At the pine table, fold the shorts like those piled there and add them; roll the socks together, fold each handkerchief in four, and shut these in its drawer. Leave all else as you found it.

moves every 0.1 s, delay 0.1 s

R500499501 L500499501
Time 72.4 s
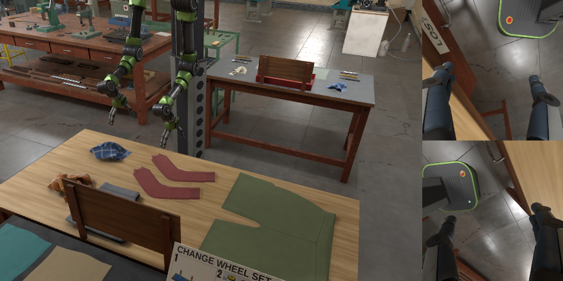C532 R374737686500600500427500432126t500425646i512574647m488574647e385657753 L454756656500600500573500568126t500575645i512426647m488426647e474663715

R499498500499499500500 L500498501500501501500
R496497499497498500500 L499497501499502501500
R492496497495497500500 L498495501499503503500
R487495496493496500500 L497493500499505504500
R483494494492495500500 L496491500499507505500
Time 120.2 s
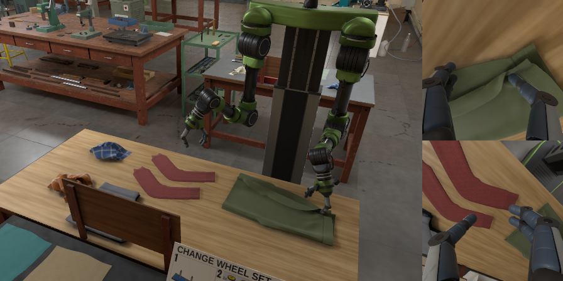C532 R488710578500600500594500535056t500463646i512536646m488536647e554701637 L627750520498600504540505408091t500537645i512429647m488429647e664700608

L482501504501488500500
L482501506500490500500
L482501508500493500500
L483500509
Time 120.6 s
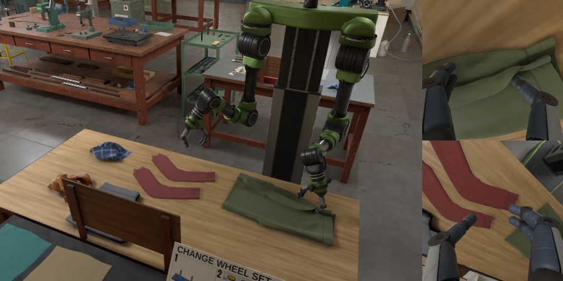C532 R489710578500600500594500535056t500463646i512536646m488536647e554701637 L620750521497600505552505415091t500537645i512429647m488429647e662701604

L484500511
L485500512
L485500512
L485499512
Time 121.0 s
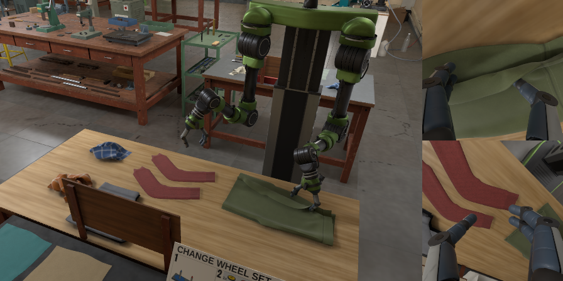C532 R488710578500600500594500535056t500463646i512536646m488536647e554701637 L614751525497600505553505416091t500537645i512429647m488429647e662701603

L485499513
L486500513
L486500513
L487500514
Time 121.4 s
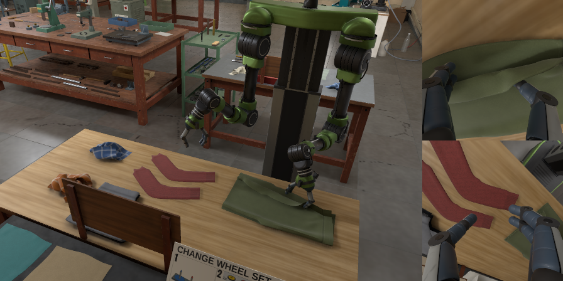C532 R488710578500600500594500535056t500463646i512536646m488536647e554701637 L609751529497600505553505416091t500537645i512429647m488429647e662701603

L487499514
L487499514
L486499514
L486500514
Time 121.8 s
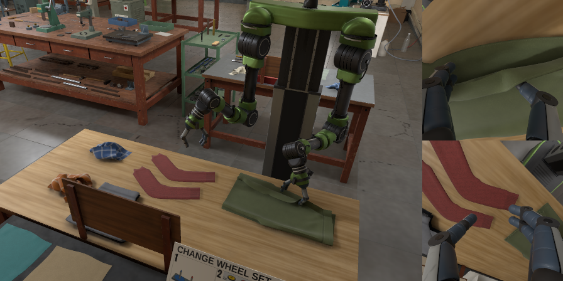C532 R488710578500600500594500535056t500463646i512536646m488536647e554701637 L604751534497600505553505416091t500537645i512429647m488429647e662701602

L487500514
L487499514
L488499513
L489499512
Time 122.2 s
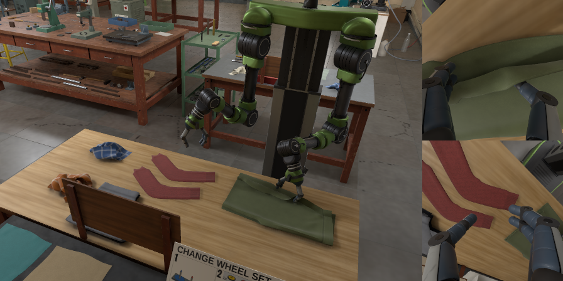C532 R488710578500600500594500535056t500463646i512536646m488536647e554701637 L599751539497600505553505416091t500537645i512429647m488429647e662701601

L490500511
L492500509
L493500508
L495499506
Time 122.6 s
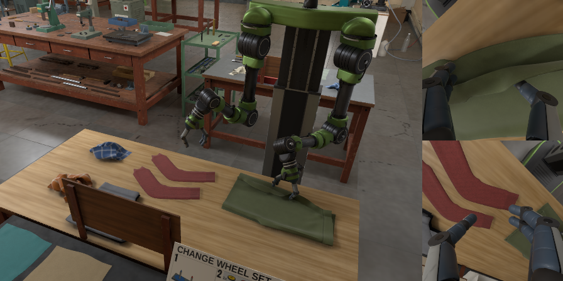C532 R488710578500600500594500535056t500463646i512536646m488536647e554701637 L596751542497600505553505416091t500537645i512429647m488429647e661701601

L496499505
L497500504
hold
hold
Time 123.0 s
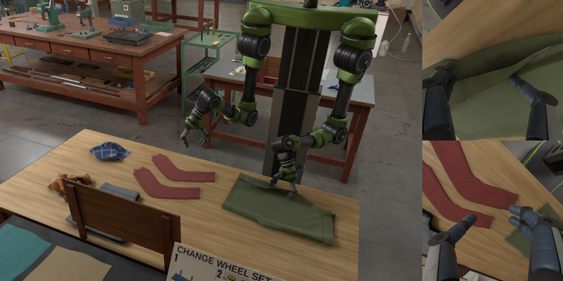C532 R488710578500600500594500535056t500463646i512536646m488536647e554701637 L594751544497600505553505416091t500537645i512429647m488429647e660701600

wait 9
L501499501
L501499501500501500500
L501499502500503500500
L501499504500506500500
L500499506500509501500
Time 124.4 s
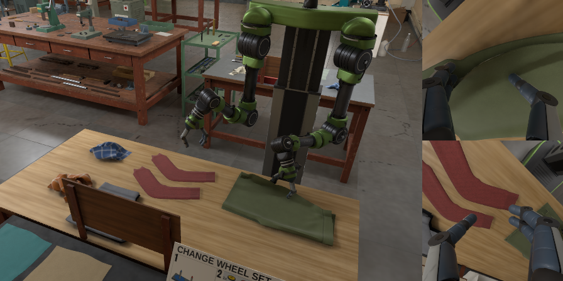C532 R488710578500600500594500535056t500463646i512536646m488536647e554701637 L594751544497600505552506415091t500537645i512429647m488429647e661701601

L498500509501512501500
L495500511501513500500
L490499515500515500500
L487499517500516500500
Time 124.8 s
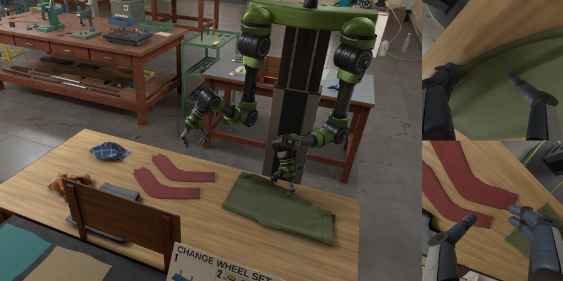C532 R489710578500600500594500535056t500463646i512536646m488536647e554701637 L593751547498600506539507408091t500537645i512429647m488429647e663701602

L484499519501515501500
L484500519501512501500
L483500519501510501500
L483500518500508500500
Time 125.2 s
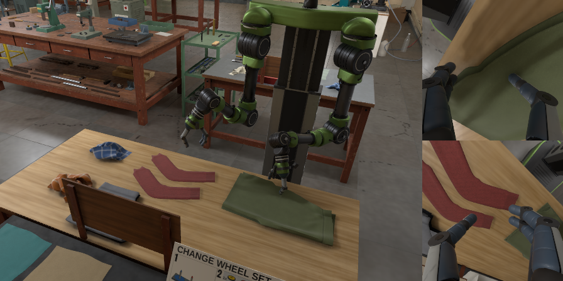C532 R488710578500600500594500535056t500463646i512536646m488536647e554701637 L588751554499600507523507403091t500537645i512429647m488429647e663701601

L482499518501507500500
L482499518501506500500
L482499519501505501500
L483500519500504501500
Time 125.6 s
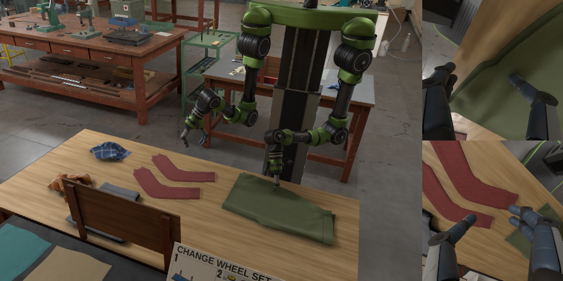C532 R488710578500600500594500535056t500463646i512536646m488536647e554701637 L581750560499600508515508401091t500537645i512429647m488429647e660701600

L483500519
L483500518
L483500518
L483500519
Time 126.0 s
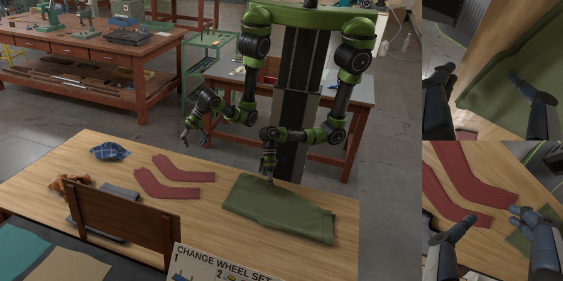C532 R488710578500600500594500535056t500463646i512536646m488536647e554701637 L575751566499600507512507401091t500537645i512429647m488429647e657701599

L483499519
L484499519
L484500519
L484500519
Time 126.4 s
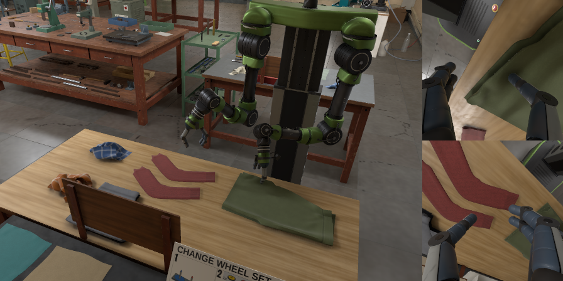C532 R488710578500600500594500535056t500463646i512536646m488536647e554701637 L569751573499600507512507401091t500537645i512429647m488429647e652701599

L486500518
L487499517
L490499515
L492499513
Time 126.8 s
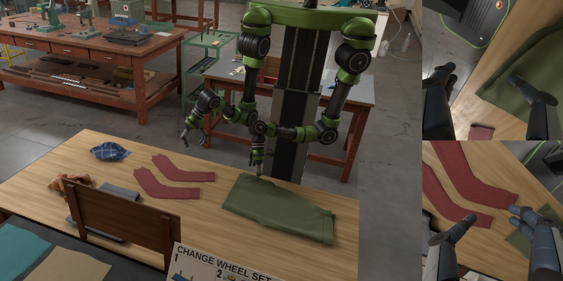C532 R488710578500600500594500535056t500463646i512536646m488536647e554701637 L564751579499600507512507401091t500537645i512429647m488429647e648700599

L494499510
L496499507
hold
L500500503
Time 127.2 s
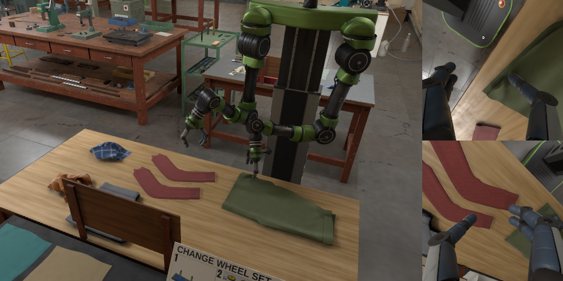C532 R488710578500600500594500535056t500463646i512536646m488536647e554701637 L562751582499600508512508401091t500537645i512429647m488429647e646700599

hold
hold
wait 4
L502499500
hold
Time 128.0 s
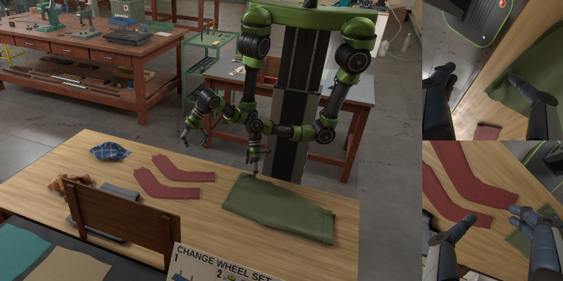C532 R488710578500600500594500535056t500463646i512536646m488536647e554701637 L562751582499600508512508401091t500537645i512429647m488429647e646700599

hold
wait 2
B500499500
B501491500
B503479500
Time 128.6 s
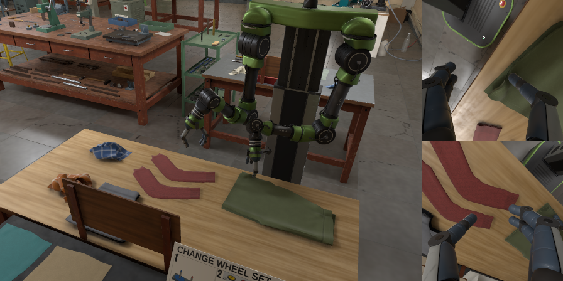C532 R488710579500600500594500535056t500463646i512536646m488536647e553701638 L562751582499600508512508401091t500537645i512429647m488429647e645700600

B505471500
B504473500
B502484500
B496490500
